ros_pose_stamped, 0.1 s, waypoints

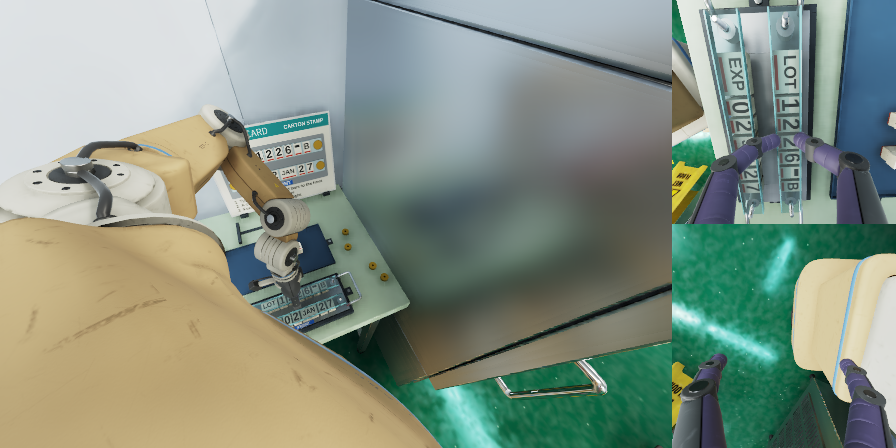R -3 -304 597, 0 0 -100, 0 100 0, 126, tips 0 -74 146, 0 74 147. L 170 306 906, 1 0 -100, 43 90 1, 14, tips 0 19 143, 0 -12 143. Base. Head 43 50. Camera 69 53 1519, 46 44 -77, 68 -73 0
right_pose: {position: {x: -0.0030, y: -0.3036, z: 0.5966}, orientation: {x: 0.000, y: -1.000, z: 0.001, w: 0.001}}
right_gripper: {position: 0.1261}
right_thumb: {thumb_x: 0.0000, thumb_y: -0.0745, thumb_z: 0.1461}
right_index: {index_x: 0.0000, index_y: 0.0737, index_z: 0.1467}
left_pose: {position: {x: 0.1701, y: 0.3059, z: 0.9058}, orientation: {x: 0.218, y: 0.976, z: 0.002, w: 0.004}}
left_gripper: {position: 0.0141}
left_thumb: {thumb_x: 0.0000, thumb_y: 0.0190, thumb_z: 0.1434}
left_index: {index_x: 0.0000, index_y: -0.0117, index_z: 0.1432}
base: {forward: 0.0000, left: 0.0000, turn_left: 0.000}
head: {pan: 0.754, tilt: 0.880}

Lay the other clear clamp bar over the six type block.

right_pose: {position: {x: -0.0028, y: -0.3030, z: 0.5968}, orientation: {x: 0.000, y: -1.000, z: 0.001, w: 0.000}}
right_thumb: {thumb_x: 0.0000, thumb_y: -0.0744, thumb_z: 0.1461}
right_index: {index_x: 0.0000, index_y: 0.0736, index_z: 0.1468}
left_pose: {position: {x: 0.1700, y: 0.3060, z: 0.9055}, orientation: {x: 0.215, y: 0.977, z: 0.004, w: 0.004}}
left_gripper: {position: 0.0000}
left_thumb: {thumb_x: 0.0000, thumb_y: 0.0210, thumb_z: 0.1455}
left_index: {index_x: 0.0000, index_y: -0.0177, index_z: 0.1452}
base: {forward: 0.0002, left: 0.0000, turn_left: -0.001}
head: {pan: 0.746, tilt: 0.878}
